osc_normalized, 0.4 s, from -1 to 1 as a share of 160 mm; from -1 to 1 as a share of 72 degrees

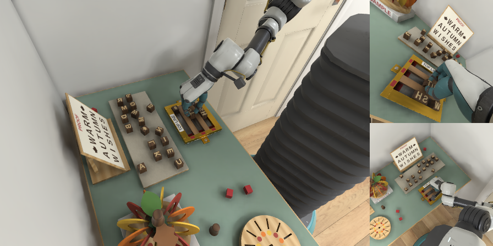R 294 -384 37, 1 0 -100, 94 -34 1, 7, tips 15 31 124, 15 61 125, 7 45 63, -10 43 56, -22 42 51. Base. Camera 707 -90 597, -50 -38 -78, -68 73 8

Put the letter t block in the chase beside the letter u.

[-0.021, -0.058, -0.011, 0.000, 0.000, 0.000, 1.00, 0.000, 0.000, 0.000, 0.000, 0.000, 0.000, 0.000, 0.000, 0.000, 0.000, 0.000, 0.000, 0.000, 0.000, 0.000, 0.000, 0.000, 0.000]
